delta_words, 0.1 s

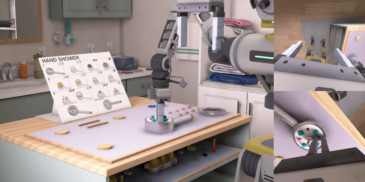R 85 379 1529, -1 100 1, 21 1 -98, 12. L 146 65 997, 0 100 0, -54 0 84, 110. Base. Camera 442, 0 18 98, 100 0 0

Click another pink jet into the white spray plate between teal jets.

R down 3 tipaway 0 close 11 L left 2 away 1 tipaway 0 B500500500
